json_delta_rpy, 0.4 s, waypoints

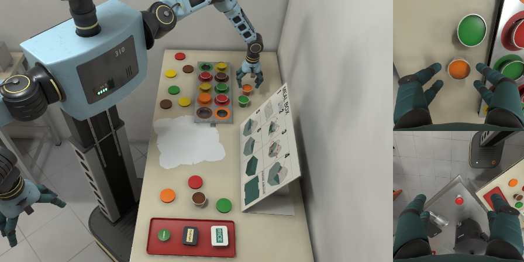R 269 -392 373, 0 0 -100, 0 100 0, 112, tips 19 -66 131, 19 66 131, -19 66 131, -19 -66 131. L 196 650 67, 0 -1 -100, -77 -63 0, 60, tips 19 38 131, 19 -38 131, -19 -38 131, -19 38 131. Base. Camera 805 -406 1134, -43 48 -76, 75 66 0

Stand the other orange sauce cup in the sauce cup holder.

{"right": {"position": {"x": 0.1, "y": -0.1, "z": -0.1}, "rotation": {"roll": 0.1, "pitch": 0.0, "yaw": 0.0}}, "left": {"position": {"x": -2.5, "y": -1.3, "z": -28.2}, "grip": 0.40, "thumb": {"thumb_x": -0.7, "thumb_y": -8.8, "thumb_z": 0.0}, "index": {"index_x": 0.0, "index_y": 8.3, "index_z": 0.0}, "middle": {"middle_x": 0.0, "middle_y": 8.3, "middle_z": 0.0}, "ring": {"ring_x": 0.0, "ring_y": -8.3, "ring_z": 0.0}}, "base": {"forward": 0.1, "left": 0.0, "turn_left": 0.0}}
